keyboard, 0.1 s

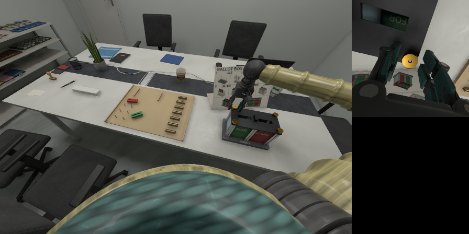R 348 538 517, 0 100 0, -96 0 29, 44. Base. Head -15 51. Camera 709, 0 78 63, 100 0 0

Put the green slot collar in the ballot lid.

> a1 r7 q1
